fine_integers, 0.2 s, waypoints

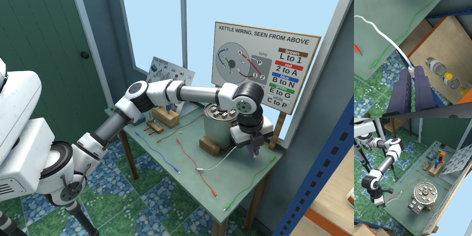R 839 -71 247, 27 -1 -96, 96 -11 27, 7. Base. Camera 503 -428 726, 19 78 -60, 96 -27 -5
83900,-7127,24714,21874,19595,2839,687,0,0,0

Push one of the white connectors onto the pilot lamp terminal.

85072,-5013,25846,22967,19058,4094,0,-2,1,0
